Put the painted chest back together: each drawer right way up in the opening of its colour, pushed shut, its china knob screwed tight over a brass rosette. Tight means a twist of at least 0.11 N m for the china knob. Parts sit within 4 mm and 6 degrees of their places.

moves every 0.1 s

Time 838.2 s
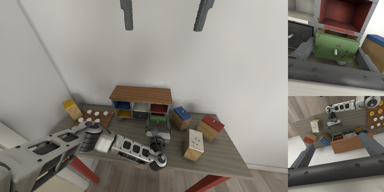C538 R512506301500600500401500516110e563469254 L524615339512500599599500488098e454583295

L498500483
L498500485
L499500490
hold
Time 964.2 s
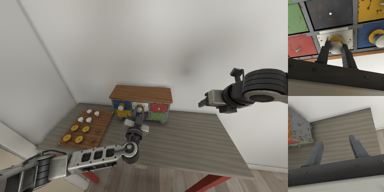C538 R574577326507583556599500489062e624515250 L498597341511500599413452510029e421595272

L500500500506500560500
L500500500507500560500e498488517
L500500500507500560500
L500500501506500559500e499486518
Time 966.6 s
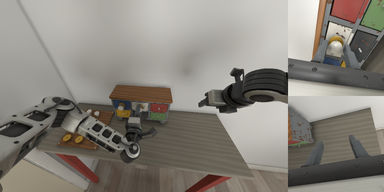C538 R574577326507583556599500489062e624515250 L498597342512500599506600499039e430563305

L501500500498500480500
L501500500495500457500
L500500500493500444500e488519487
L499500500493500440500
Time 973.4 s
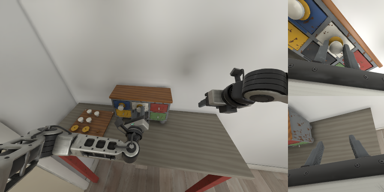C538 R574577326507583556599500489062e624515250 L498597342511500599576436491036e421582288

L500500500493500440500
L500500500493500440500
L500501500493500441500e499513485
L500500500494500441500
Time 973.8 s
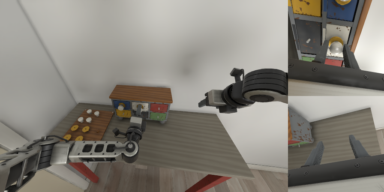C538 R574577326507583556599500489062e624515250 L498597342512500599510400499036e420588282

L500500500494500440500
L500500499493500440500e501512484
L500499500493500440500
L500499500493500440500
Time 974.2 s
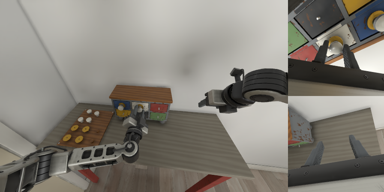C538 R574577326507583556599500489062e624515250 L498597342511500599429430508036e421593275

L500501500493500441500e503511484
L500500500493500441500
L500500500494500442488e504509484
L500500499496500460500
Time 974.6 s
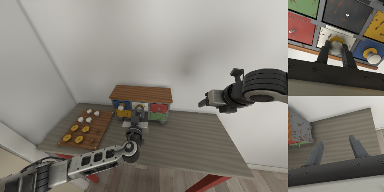C538 R574577326507583556599500489062e624515250 L498597342511500599402518511029e422598267

L500500500498500483500
L500500500
L500500500500500502500
L500500500503500521500
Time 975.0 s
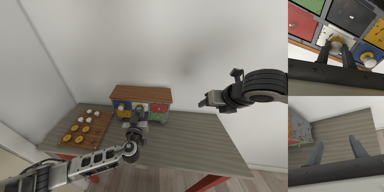C538 R574578326507583556599500489062e624515250 L498597342511500599403521511029e423599266

L500500500505500543500e496492514
L500500500506500556500
L500500500507500559500e495488518
L500500500507500560500
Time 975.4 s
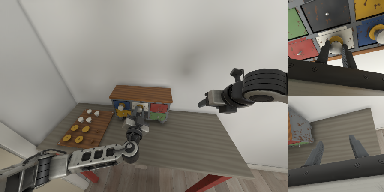C538 R574577326507583556599500489062e624515250 L498597342511500599419443509029e421595273

L500500501507500560500e497487518
L500500501506500560500
L500500500506500560500
L500501500507500560500e500487517
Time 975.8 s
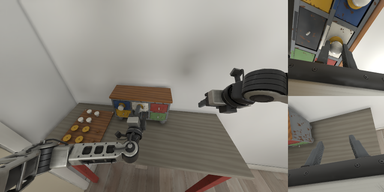C538 R574577326507583556599500489062e624515250 L498597342512500599493400500029e420590279

L500501500507500560500
L500500501506500560500
L500500500506500560500e502485517
L500501500506500560500
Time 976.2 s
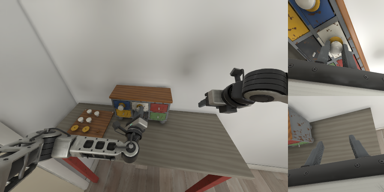C538 R574577326507583556599500489062e624515250 L498597342512500599565425492029e421584287

L500501501506500559500
L500501501507499559500e506484517
L500500500507499560500
L500500500506500560500
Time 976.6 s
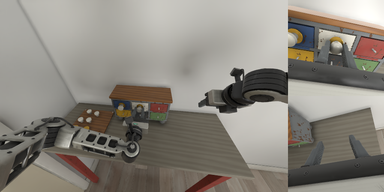C538 R574577326507583556599500489062e624515250 L498597342511500599598515489029e423577294

L500500501506500560500e508482516
L500500501507500560500
L500500501507500560500
L500500500507500559500e513479515
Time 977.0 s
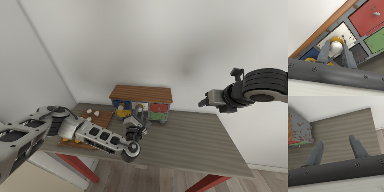C538 R574577326507583556599500489062e624515250 L498597342511500599550586494029e426569300

L500500500507500558500
L500500500505500540500
L500500500502500516500
hold
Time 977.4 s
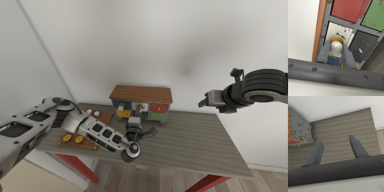C538 R574578326507583556599500489062e624515250 L498597342511500599506600500029e430563304

hold
L500500500500500500510
L500500500500500500507
hold
hold
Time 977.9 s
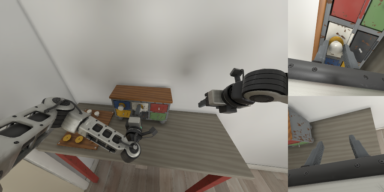C538 R574578326507583556599500489062e624515250 L498597342511500599506600499036e430563304

L500500500499500491500
L501500500496500468500
L500500500494500449500
L500500500493500441500e488519486
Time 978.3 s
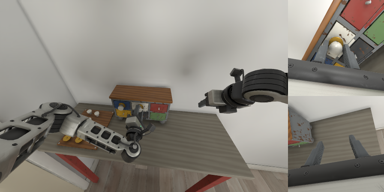C538 R574577326507583556599500489062e624515250 L498597342511500599546589495036e427568301

L500500500494500440500
L500500500494500440500
L500500500493500441500
L500500500493500441500e493515486
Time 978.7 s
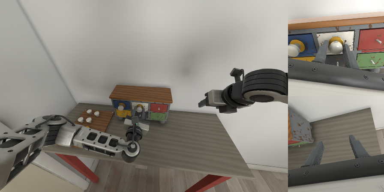C538 R574577326507583556599500489062e624515250 L498597342511500599595530489036e423576294

L500500500494500440500
L500500500494500440500
L500500500493500440500e496515485
L500500500493500440500
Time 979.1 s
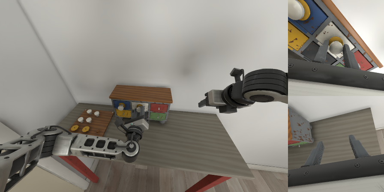C538 R574577326507583556599500489062e624515250 L498597342511500599576436491036e421583288

L500500499494500441500
L500500499494500441500e499513485
L500500500493500440500
L500500500493500440500
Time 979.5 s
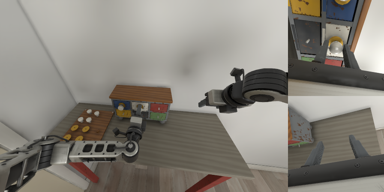C538 R574577326507583556599500489062e624515250 L498597342511500599499400500036e420589281

L500500500493500440500e501512484
L500500500493500440500
L500500500493500441500e502511485
L500500499493500441500
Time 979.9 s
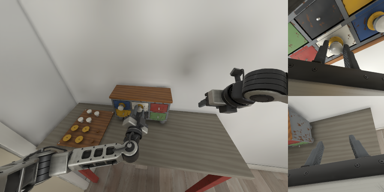C538 R574577326507583556599500489062e624515250 L498597342511500599422438509036e421594274

L501500500494500440500e504511484
L500501500494500440500
L500500500494500450488
L500500500497500472500
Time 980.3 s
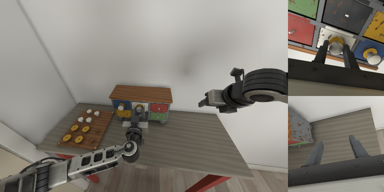C538 R574577326507583556599500489062e624515250 L498597342511500599401510511036e423599266

L500499500499500491500
hold
L500499500501500510500e498496506
L500500500504500532500
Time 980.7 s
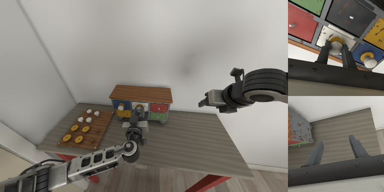C538 R574577326507583556599500489062e624515250 L498597342511501599403524511028e423599266

L500500500506500551500e495490516
L500500500507500559500
L500500500507500560500e496488518
L500500500507500560500
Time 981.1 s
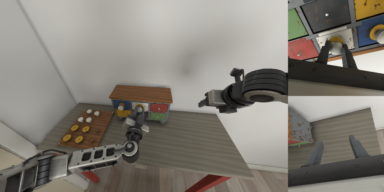C538 R574577326507583556599500489062e624515250 L498597342511500599419442509028e421594273

L500499501507500559500
L500500501507500559500e498487518
L500500500507500560500
L500500500507500560500
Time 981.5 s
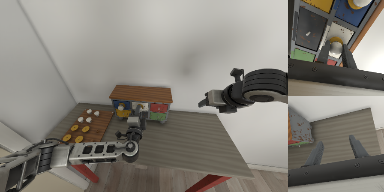C538 R574577326507583556599500489062e624515250 L498597342511500599493400501028e420589281

L500500500507500560500e500486517
L500500500507500560500
L500501500506500560500
L500501500506500560500e503484516
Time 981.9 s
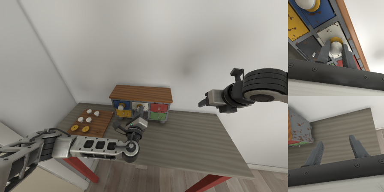C538 R574577326507583556599500489062e624515250 L498597342511500599573432492028e421583287

L500501500507500560500
L500501501507500559500
L500501501506500559500e506483516
L500501501506500560500
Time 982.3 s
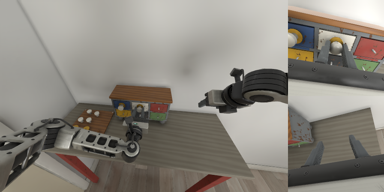C538 R574577326507583556599500489062e624515250 L498597342511500599598514489028e423576294

L500501501506500560500
L500501501506500560500e510481516
L500501501507500560500
L500501501507500560500
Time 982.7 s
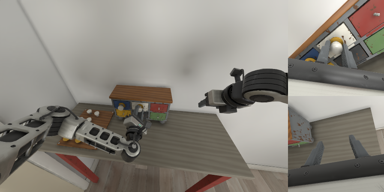C538 R574577326507583556599500489062e624515250 L498597342511500599550586494028e427568301

L500501501505500550500e512481513
L500500501503500528500
hold
L500500500
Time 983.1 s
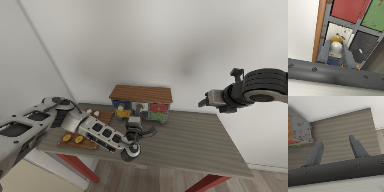C538 R574577326507583556599500489062e624515250 L498597342512500599506600500028e430563305

hold
L500500500500500499510
L500500500500500500508
hold
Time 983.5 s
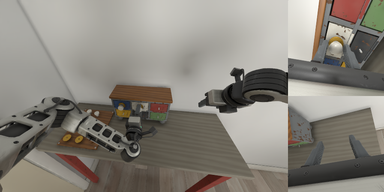C538 R574577326507583556599500489062e624515250 L498597342512500599506600499036e430563304

L500500500
L500500500499500491500
L500500500496500470500
L500500500494500452500
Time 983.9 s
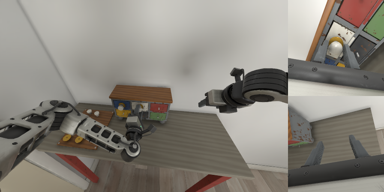C538 R574577326507583556599500489062e624515250 L498597342511500599525597497036e429565303

L500500500494500445500
L500500500494500444500e491518486
L500500500494500444500
L500500500494500444500
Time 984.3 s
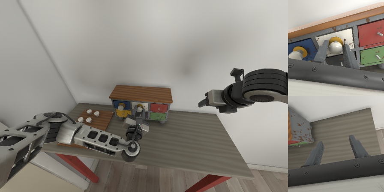C538 R574577326507583556599500489062e624515250 L498597342511500599588547490036e424573297

L500500500494500445500e493516486
L500500500494500445500
L500500500493500444500
L500500500493500444500e496513486
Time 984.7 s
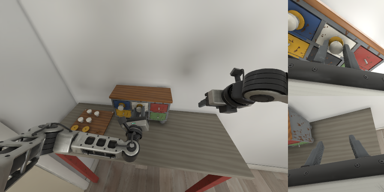C538 R574577326507583556599500489062e624515250 L498597343511501599590457490036e421581290

L500500499494500444500
L500500500494500444500
L500500500494500444500e498513486
L500500500494500445500
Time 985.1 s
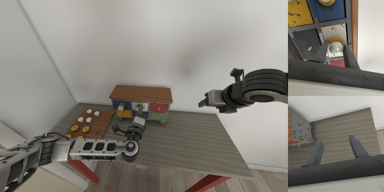C538 R574577326507583556599500489062e624515250 L498597343511500599528404497036e420586284

L501500499494500445500
L500500499494500453487e500510488
L500500500497500474500
L500500501499500492500
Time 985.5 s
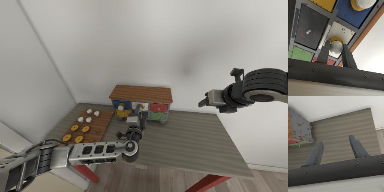C538 R574577326507583556599500489062e624515250 L498597342511500599475403503029e420590279

hold
L500500500501500509500
L500500500504500530500
L500500500506500548500e500488514
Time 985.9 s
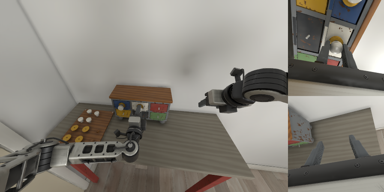C538 R574577326507583556599500489062e624515250 L498597342511500599494400501029e420589280

L500500500506500555500
L500500501506500555500
L500500501507500555500e502486515
L500500500507500556500
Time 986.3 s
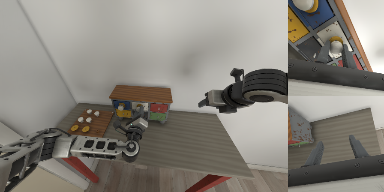C538 R574578326507583556599500489062e624515250 L498597342511500599576435491029e421584287

L500500500506500556500
L500500500506500556500e504485516
L500501501506500556500
L500501501506500557500
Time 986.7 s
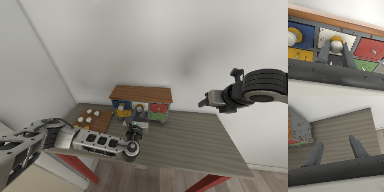C538 R574577326507583556599500489062e624515250 L498597342511500599599512489029e423577293

L500500501507500557500e506482515
L500500501507500557500
L501500501506500558500
L501500501506500558500e511480516
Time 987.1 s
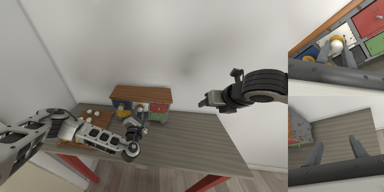C538 R574578326507583556599500489062e624515250 L498597343511500599566575493029e426571299

L501500501506501558500
L501500500505500549500
L502501500503500528500
hold
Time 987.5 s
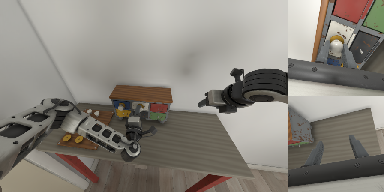C538 R574577326507583556599500489062e624515250 L498597343511499599508600500029e430564304

hold
L502502500499501502515
hold
hold
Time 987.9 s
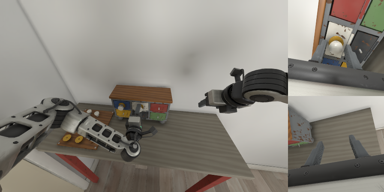C538 R574577326507583556599500489062e624515250 L498597343511500599506600499044e430564304

hold
L499499492
L497500484500500499500
L491503475497499496500
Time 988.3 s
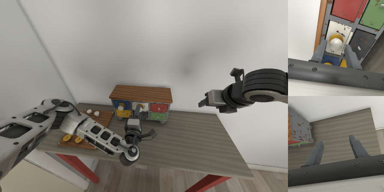C538 R574577326507583556599500489062e624515250 L497597338512501599507600498044e429564304

L484505471492499493500
L472510480484498486500
L461515492477496480500
L456517499474493478500
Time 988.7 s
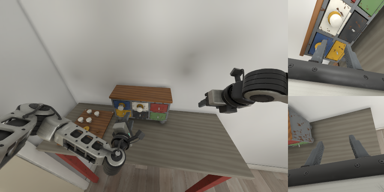C538 R574577326507583556599500489062e624515250 L484602331510525596530592473044e416564298

L456517502473491478500e448476475
L457515503473489479500e452471473
L458513503473487480500
L457512502473485481500
